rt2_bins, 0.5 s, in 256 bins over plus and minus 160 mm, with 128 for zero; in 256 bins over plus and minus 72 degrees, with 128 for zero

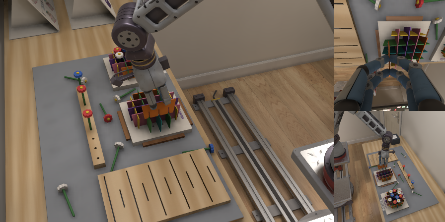R 659 -338 135, -24 -7 -97, 2 -100 7, 0, tips 19 -6 146, 18 7 146, -18 6 146, -18 -5 146. Base. Camera 862 333 777, -23 -68 -70, -95 32 0

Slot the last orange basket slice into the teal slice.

0 128 127 111 130 128 127 255 128 128 128 128 128 128 128 128 128 128 128 128 128 128 128
